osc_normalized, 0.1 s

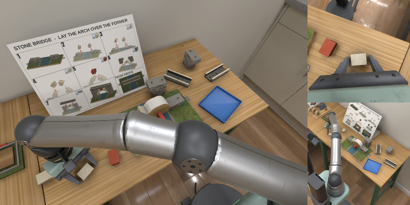R 452 507 18, -30 -15 -94, -45 89 0, 60. Camera 247 386 598, 48 -29 -82, -48 -88 3

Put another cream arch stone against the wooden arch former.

[0.000, 0.000, 0.000, 0.000, 0.000, 0.000, 0.40]
